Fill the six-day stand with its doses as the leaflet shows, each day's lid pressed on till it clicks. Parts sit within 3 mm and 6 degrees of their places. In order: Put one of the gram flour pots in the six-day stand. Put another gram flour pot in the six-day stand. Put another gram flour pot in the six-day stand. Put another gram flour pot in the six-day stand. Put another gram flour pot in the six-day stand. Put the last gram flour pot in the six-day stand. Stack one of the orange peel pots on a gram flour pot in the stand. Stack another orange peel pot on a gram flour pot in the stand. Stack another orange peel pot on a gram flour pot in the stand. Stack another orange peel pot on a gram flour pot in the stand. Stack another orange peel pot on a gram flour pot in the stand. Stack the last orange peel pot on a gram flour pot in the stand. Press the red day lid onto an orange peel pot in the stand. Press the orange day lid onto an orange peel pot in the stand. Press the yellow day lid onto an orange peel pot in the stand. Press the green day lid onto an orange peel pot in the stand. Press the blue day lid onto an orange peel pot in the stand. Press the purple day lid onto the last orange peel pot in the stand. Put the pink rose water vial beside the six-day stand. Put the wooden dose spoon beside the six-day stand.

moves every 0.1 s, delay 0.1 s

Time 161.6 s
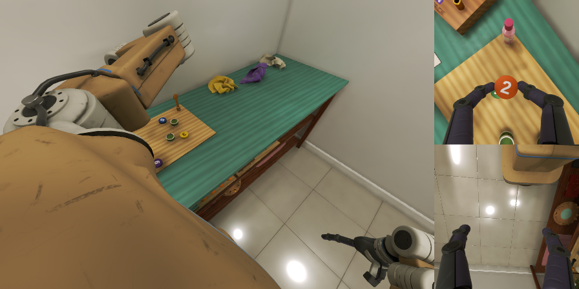C552 R606655258500600500433500575126t500426646i500574647e565604204 L401621372464593496488500599037t500527646i500473647e473533354 E548551

L455482472500501501500
L454486472499502501500
L454491471
L453495470500502500500
L453497470
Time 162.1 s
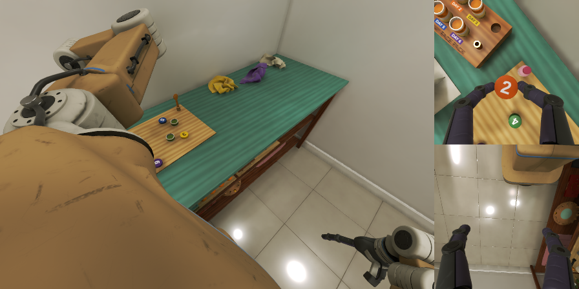C552 R606655258500600500433500575126t500426646i500574647e565604204 L376615358464593496491500600037t500527646i500473647e455532356 E548551

L453498471501502501500
L455499471501502501500
L454500470500502500500
L453501470500502500500
L453502470
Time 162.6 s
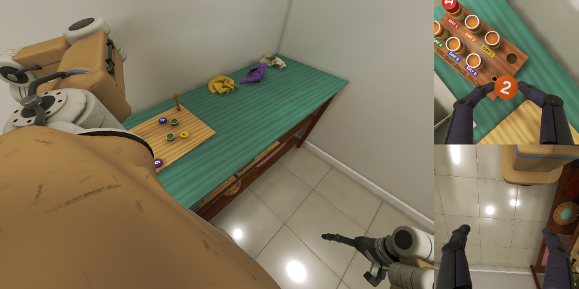C552 R606655258500600500433500575126t500426646i500574647e565604205 L352616343464593498494500600037t500527646i500473647e430534352 E548551

L453502470501502501500
L454503470
L454504470501502501500
L455504470500502501500
L456505471500502500500
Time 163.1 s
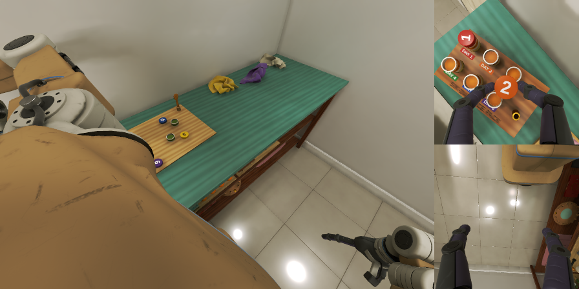C552 R607655258500600500433500575126t500426646i500574647e566604205 L327618327464593499498500600037t500527646i500473647e406538338 E548551

L463508476501502500500
L472509481
L485506490
hold
hold
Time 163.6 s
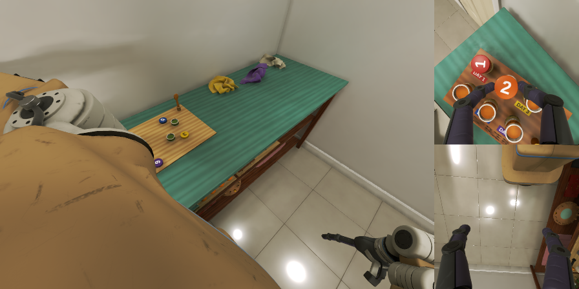C552 R607655258500600500433500575126t500426646i500574647e566604205 L312623318464593500500500600037t500527646i500473647e390543316 E548551

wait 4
L501499499
hold
L501499499
hold
hold
L500507500t500488497i500518495
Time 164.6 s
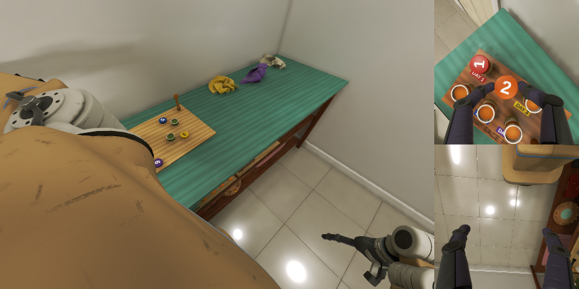C552 R607655258500600500433500575126t500426646i500574647e566604205 L312623319464593500500500600037t500527646i500473647e390543316 E548551

L500515501t500482494i500527490
L500516500t500480493i500529489
L500512499t500480493i500529489
L501506498
hold
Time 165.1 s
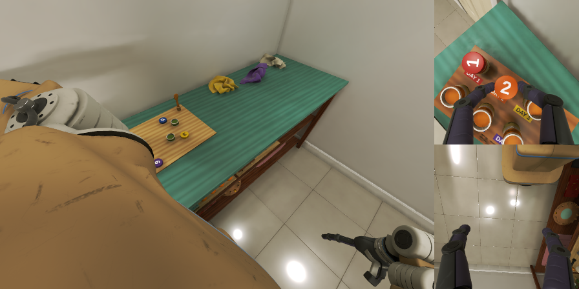C552 R607655258500600500433500575126t500426646i500574647e566604205 L312629319464593500500500600035t500526646i500474646e389546313 E548551

Li500529489
hold
L501500499
L501503499
L501506499
L501508499
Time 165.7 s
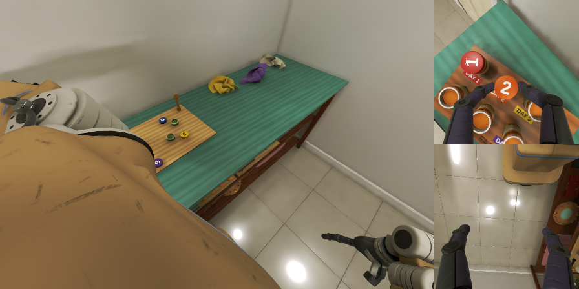C552 R607655258500600500433500575126t500426646i500574647e566604205 L312630319463593500500500600035t500526645i500474646e389547314 E548551

L501509499
L501509499
L501507499
L501502499
L501498499
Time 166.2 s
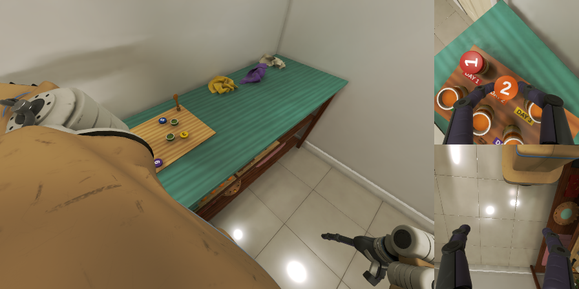C552 R606656259500600500433500575126t500426646i500574647e565604206 L311631319463593500500500600035t500526645i500474646e388548313 E548551

L501498499
hold
L502498499
hold
hold
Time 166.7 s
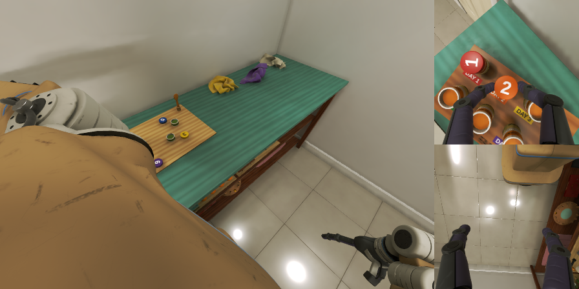C552 R607655258500600500434500575126t500426646i500574647e566604205 L312630319464593500500500600035t500526645i500474646e389547314 E548551

L500498499500502500500t500485496i500522493
L500498499500503500500t500495499i500508499
L501498498501503500500t500501500i500499500
L501498498501503500500t500503500i500497500
L500497499500503500500t500505500i500496500
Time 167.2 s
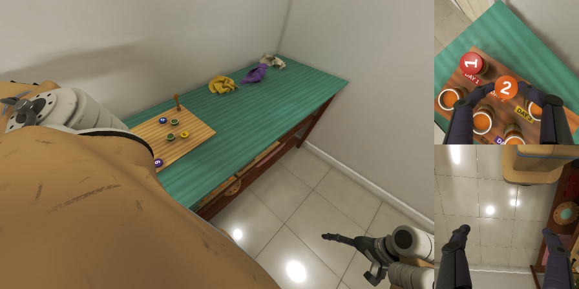C552 R607655258500600500433500575126t500426646i500574647e566604205 L312630319464593501503500600038t500527646i500473647e389547313 E548551

L501494499t500512500i500488500
L504483500500498500500i500490500
L509473503500495500500t500506500i500493500
L525475510
L542483516500500499500
